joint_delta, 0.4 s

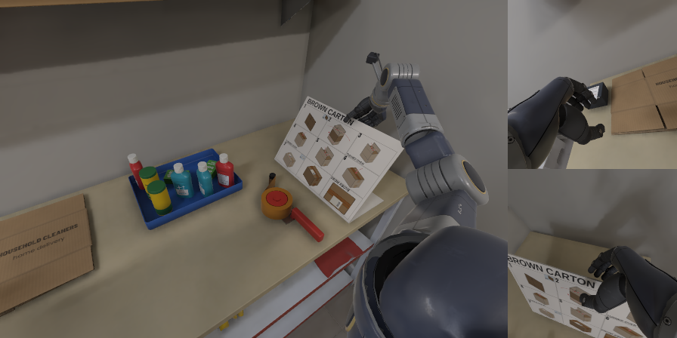R joints 69 85 -53 35 55 -69 66, 536 -729 266, 57 23 -79, 0 -96 -28, 40, tips 15 19 125, 21 74 125, 4 74 125, -13 75 122, -27 77 109. L joints 71 53 -41 85 47 -66 2, 558 518 227, 37 -4 -93, -88 -32 -34, 40, tips 15 -20 124, 21 -74 125, 4 -74 125, -12 -75 122, -27 -77 109. Torso joints 625. Base. Head -33 39. Camera 106 -47 647, 65 -42 -64, -55 -84 0

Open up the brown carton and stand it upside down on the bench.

R521526519500511467476501t500499499i500500500m500500500r500499500l500500500 L499500500499499501500499t500500500i500500500m500500500r500500500
